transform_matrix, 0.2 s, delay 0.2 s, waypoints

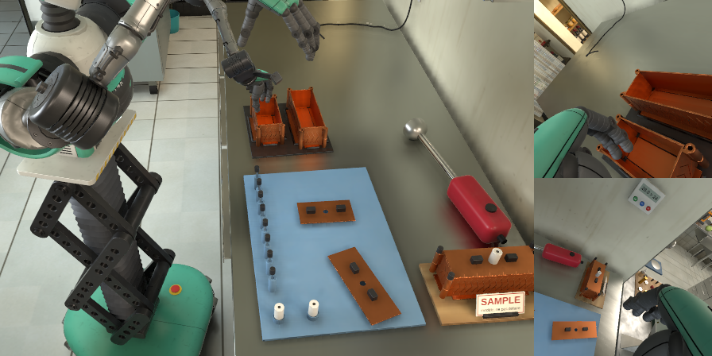R 480 -131 578, 0 0 -100, 100 0 0, 96, tips 15 -12 123, 21 106 124, 4 106 125, -13 107 122, -28 104 102. L 372 315 144, 1 7 -100, -25 -97 -7, 36, tips 15 -21 124, 24 -72 126, 7 -73 125, -10 -39 64, -22 -40 58. Base. Camera 596 -900 990, -12 72 -68, 98 18 1
right matrix: 0.001 1.000 -0.002 0.480 1.000 -0.001 0.000 -0.131 0.000 -0.002 -1.000 0.578; gripper: 0.096; thumb: 0.015 -0.012 0.123; index: 0.021 0.106 0.124; middle: 0.004 0.106 0.125; ring: -0.013 0.107 0.122; little: -0.028 0.104 0.102
left matrix: 0.969 -0.246 0.007 0.372 -0.246 -0.967 0.072 0.315 -0.011 -0.072 -0.997 0.144; gripper: 0.036; thumb: 0.015 -0.021 0.124; index: 0.024 -0.072 0.126; middle: 0.007 -0.073 0.125; ring: -0.010 -0.039 0.064; little: -0.022 -0.040 0.058
base: 0.000 0.000 0.000

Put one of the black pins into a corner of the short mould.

right matrix: 0.001 1.000 0.000 0.480 1.000 -0.001 0.001 -0.131 0.001 0.000 -1.000 0.578
left matrix: 0.771 -0.637 0.011 0.389 -0.637 -0.771 0.028 0.191 -0.010 -0.029 -1.000 0.141; thumb: 0.015 -0.022 0.124; index: 0.024 -0.073 0.125; ring: -0.010 -0.040 0.065; little: -0.021 -0.039 0.059
base: 0.000 0.001 0.001
